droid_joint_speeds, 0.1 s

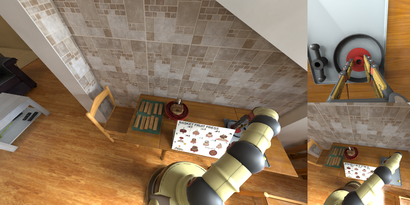R joints 47 66 19 42 0 54 -41, 570 -579 774, -1 1 -100, 11 99 0, 36. Torso joints 265. Base. Camera 54 190 1750, 61 6 -79, 9 -100 0

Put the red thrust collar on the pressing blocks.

[-0.01, -0.18, 0.04, 0.12, 0.00, 0.01, 0.01, 0.79, 0.000, 0.000, 0.000, 0.00]
